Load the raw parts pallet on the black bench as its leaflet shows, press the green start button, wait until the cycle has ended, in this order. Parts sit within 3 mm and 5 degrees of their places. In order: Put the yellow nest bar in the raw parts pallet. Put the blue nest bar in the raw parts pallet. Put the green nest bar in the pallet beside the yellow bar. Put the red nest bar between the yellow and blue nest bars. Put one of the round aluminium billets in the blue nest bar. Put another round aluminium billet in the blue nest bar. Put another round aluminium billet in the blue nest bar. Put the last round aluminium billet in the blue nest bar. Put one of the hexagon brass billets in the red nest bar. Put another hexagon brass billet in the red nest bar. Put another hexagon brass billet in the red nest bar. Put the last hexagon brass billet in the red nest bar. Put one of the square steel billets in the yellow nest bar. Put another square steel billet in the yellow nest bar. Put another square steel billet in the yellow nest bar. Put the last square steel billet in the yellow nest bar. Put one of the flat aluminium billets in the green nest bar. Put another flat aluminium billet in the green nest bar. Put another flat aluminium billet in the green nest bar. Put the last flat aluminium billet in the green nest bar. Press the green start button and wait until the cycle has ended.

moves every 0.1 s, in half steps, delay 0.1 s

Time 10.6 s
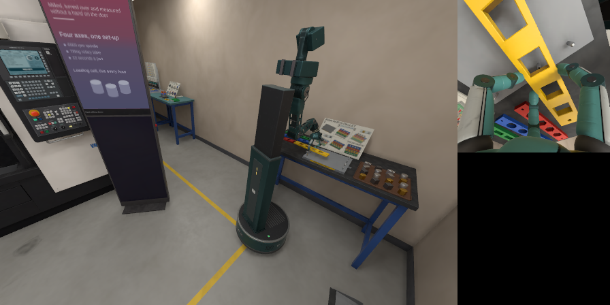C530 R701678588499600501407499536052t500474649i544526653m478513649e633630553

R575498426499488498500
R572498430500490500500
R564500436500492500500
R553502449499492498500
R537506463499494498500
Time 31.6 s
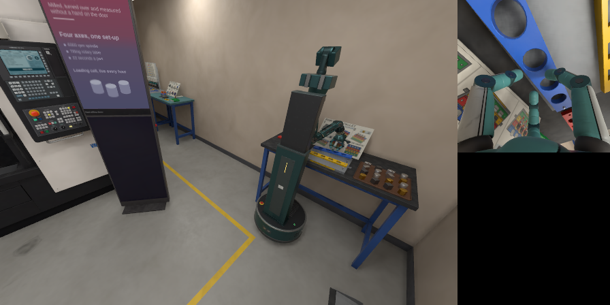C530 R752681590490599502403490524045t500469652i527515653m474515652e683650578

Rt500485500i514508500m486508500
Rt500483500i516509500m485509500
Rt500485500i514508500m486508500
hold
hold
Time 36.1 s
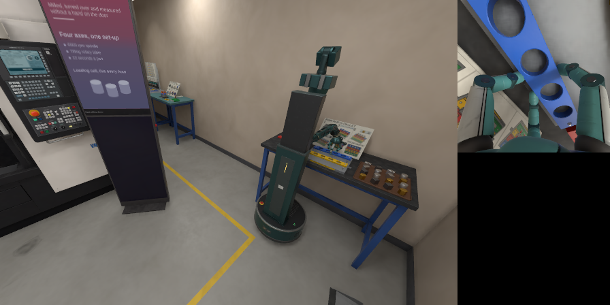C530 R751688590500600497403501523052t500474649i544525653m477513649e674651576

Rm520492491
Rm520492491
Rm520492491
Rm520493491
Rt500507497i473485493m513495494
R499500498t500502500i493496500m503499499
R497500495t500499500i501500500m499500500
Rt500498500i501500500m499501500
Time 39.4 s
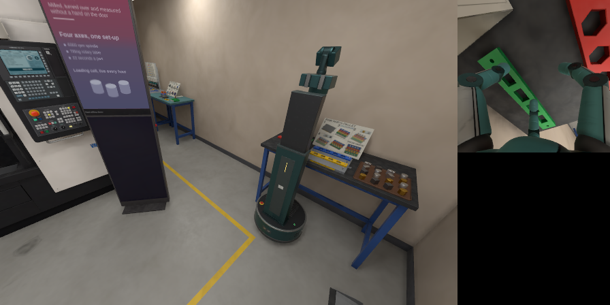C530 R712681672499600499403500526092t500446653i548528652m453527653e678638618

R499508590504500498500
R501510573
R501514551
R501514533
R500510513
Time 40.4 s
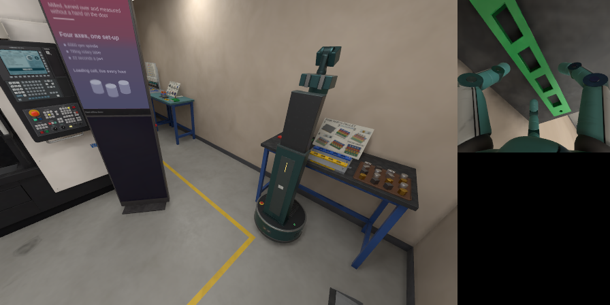C530 R712685693500600500403500526092t500446653i548528652m453527653e680626633

R504508507
R502508504
R501510502
R500512500
R500512500
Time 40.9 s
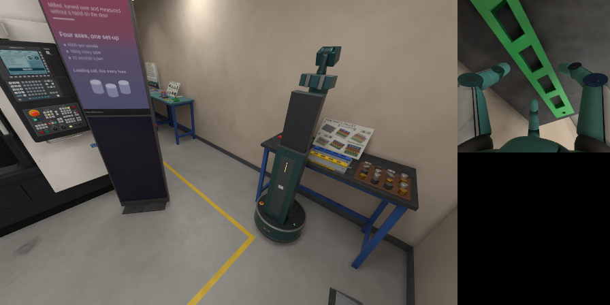C530 R712687694500600500404500526092t500446653i548528652m453527653e680624634

R500512500
R500510500
R500510500
R500512500
R500512500
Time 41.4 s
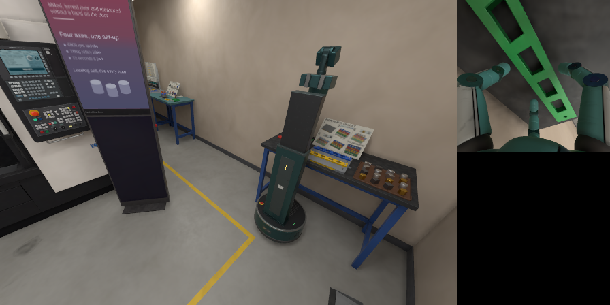C530 R712690694500600500404500526092t500446653i548528652m453527653e680624635

R500512500
R500510500
R500506500
hold
hold
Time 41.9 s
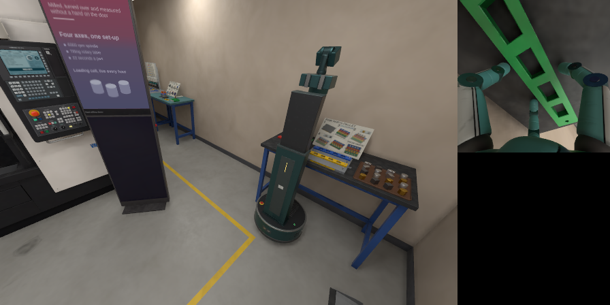C530 R712693694500600500404500526092t500446653i548528652m453527653e680623635

R500502500t500504500i496498500m504498500
Rt500509500i491495500m508495500
Rt500512500i489494500m510494500
Rt500512500i490494500m510494500
Rt500512500m511494500
Rt500512500i501500500m511494500
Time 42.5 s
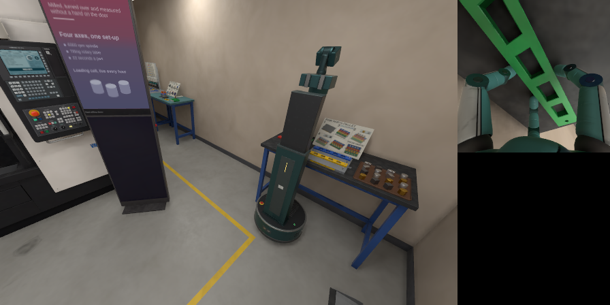C530 R712693694500600501404500526070t500459653i541523652m463521653e680623635

Rt500503499i496498500m503498499
Rt500511496i482490496m514492495
Rt500519492i467481489m524486489
R499502498500500500500t500524490i462478485m529484486
R496500497500498500500i463479486
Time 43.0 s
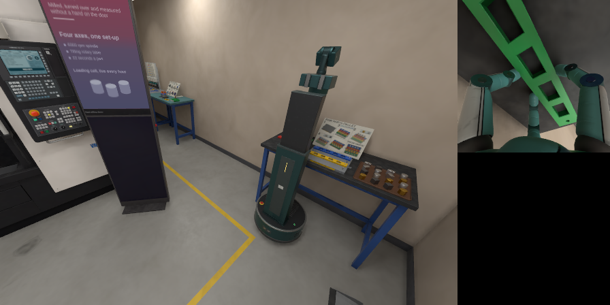C530 R712693694500600500404500526058t500468651i542524652m473516650e680623635

R488494490500492500500t500518493
R475484481500486500500t500514494m521488489
R464474473502480499500m519489490
R455464469502476499500
R450460463500472500500
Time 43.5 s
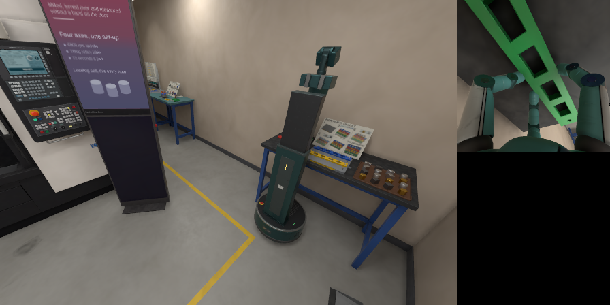C530 R707690690500600501401500515052t500474649i544526653m477513649e677630629

R447460462500470500500
R447462462498470501500
R448464463498472501500
R454466467500474500500
R461472472500478500500
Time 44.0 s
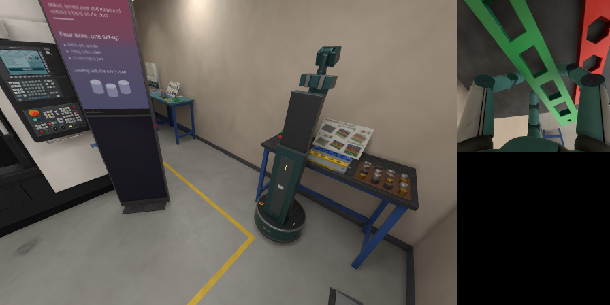C530 R693680680500600500401500489052t500474649i544526653m477513649e670640616

R472478480498484501500
R482486487498490501500
R492492493
hold
hold
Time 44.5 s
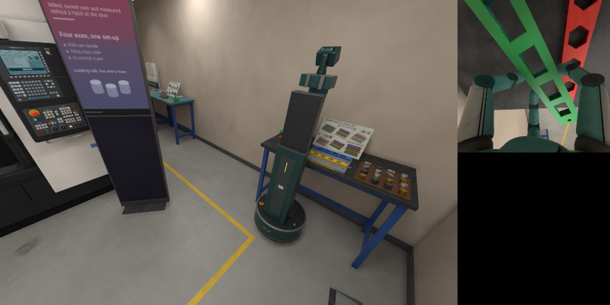C530 R687677676500600500402500478052t500474649i544526653m477513649e667643611

hold
R500496500 B495500494
B485500483
B472501468
R496494493500500500500 B460502454
R497492490 B450503443
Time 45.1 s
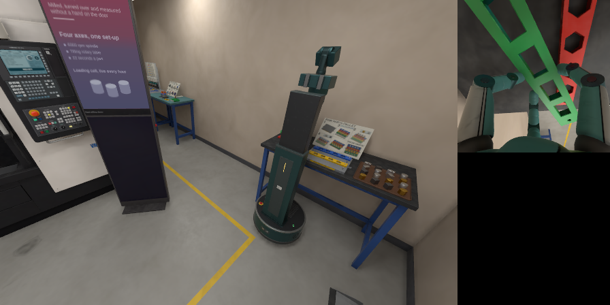C530 R689677671500600500402500483052t500474649i544526653m477513649e666643606

B442503436
B437504430
B434504426
B435504426
B438504430
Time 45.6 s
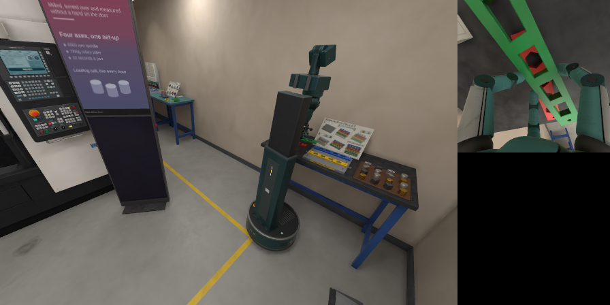C530 R691677638500600500400500507052t500474649i544526653m477513649e653643581

B443504435
B451503445
B461502458
B473501471
R504500504 B486501485
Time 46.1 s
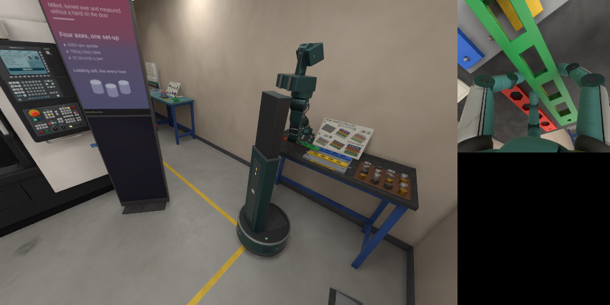C530 R685676607500600500405500530052t500474649i544526653m477513649e635643561

R503500505 B496501492
B500501486
R504500500 B501501470
B501501454
B500501442
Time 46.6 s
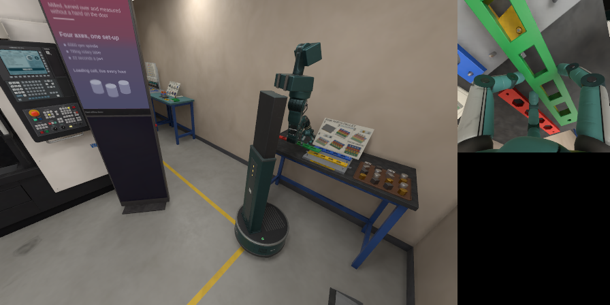C530 R688677603500600500406500535052t500474649i544526653m477513649e636643559

B500501433
R501496497 B500501428
B500501425
B500501426
B500501430
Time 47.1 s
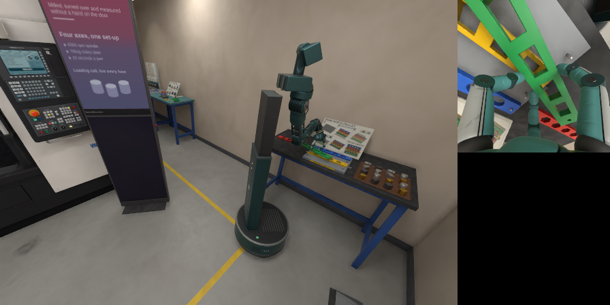C530 R705677577500600500417500556052t500474649i544526653m478513649e643643548

B501501437
B501501446
R498496501 B501501458
B500501473
B500501488
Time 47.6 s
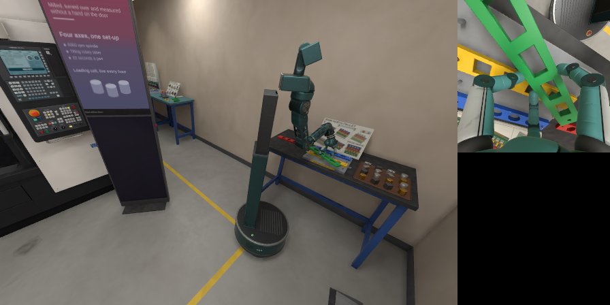C530 R714677551500600500432500574052t500474649i544526653m478513649e647643536

R497496504
hold
hold
hold
hold
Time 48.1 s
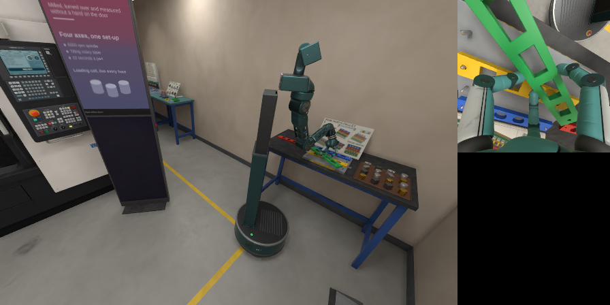C530 R714677550500600500433500574052t500474649i544526653m478513649e647643535

hold
hold
R498498501500494500500 B500500500
R498498501498486501500
R498500501499478503500
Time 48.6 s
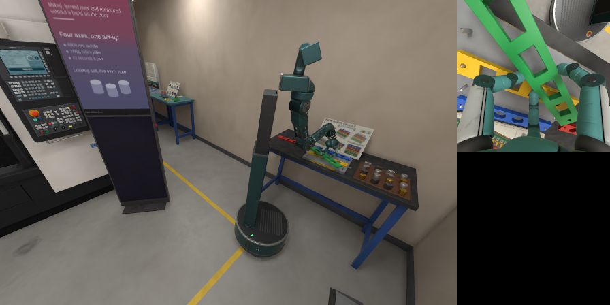C530 R714677550500600500430500571052t500474649i544526653m478513649e647643535

R500502500499472503500
R500502500501468502500
R498502501500464500500
R498502501500462500500
R499504503499464503500
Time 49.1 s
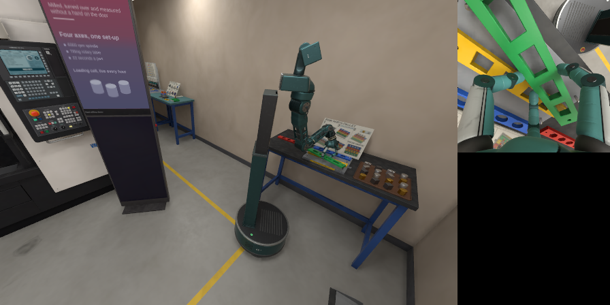C530 R714678551499600499413499550052t500474649i544526653m478513649e645645533

R499502503499468503500
R498502501500474500500
R500500500500480500500
R500498500499486503500
hold
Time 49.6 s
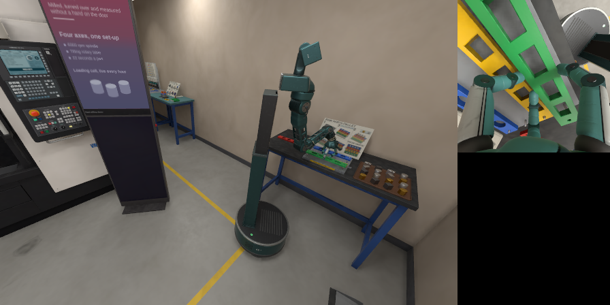C530 R714680551498600498404498527052t500474649i544526653m478513649e642646531

R498498501500498500500
R498498501
hold
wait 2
R500498500498500501500
R500504500496500502500
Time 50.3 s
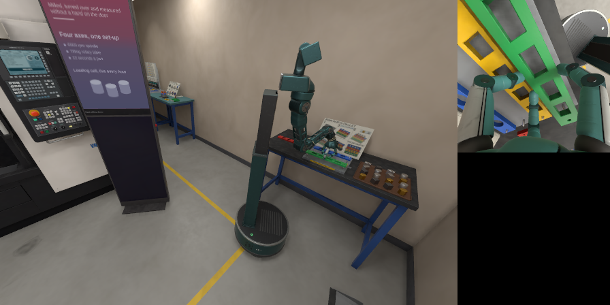C530 R714680551497600498403498525052t500474649i544526653m478513649e642646531

R500508500
R499508498497498504500
R499508498
R500508500498500501500
R498508501
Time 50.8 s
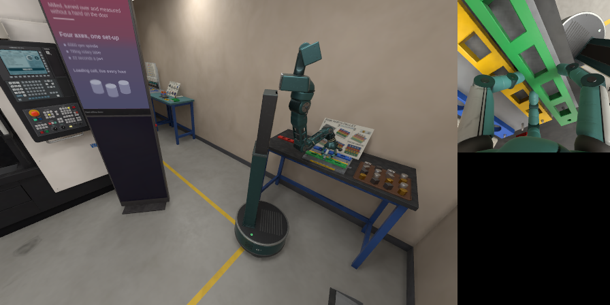C530 R714682551495600496403496524052t500474649i544526653m478513649e643646532

R498508501
R499508498
R499508498
R500508500
R500510500
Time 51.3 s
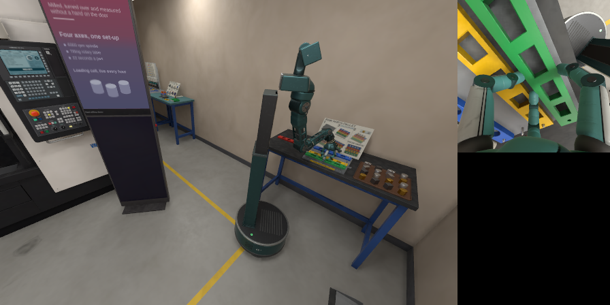C530 R714685551496600496403497525052t500474649i544526653m478513649e642646531

R500510500
R499508498
hold
hold
R500498500
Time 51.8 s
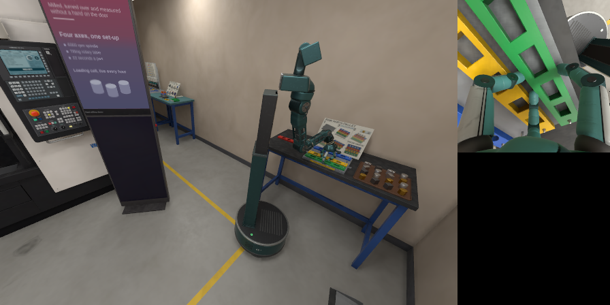C530 R714688551496600496403497525052t500474649i544526653m478513649e641646531

hold
R497500499t500512495
R497498499500500500500t500504498i468482490m510494495
R496498497t500487503i486492498m492504502
R496496496t500474504i500500499m478513504
R496496496t500472504i503502500m475515504
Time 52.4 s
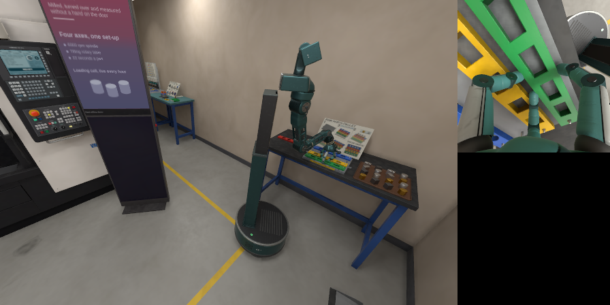C530 R714688551496600497403497525058t500468650i544525653m475514650e641646531

R496494497t500476501m476514502
R501494502t500483499m480511499
R504486504m484509498
R505476509
R503466519502496499500t500502500i496497500m503498500
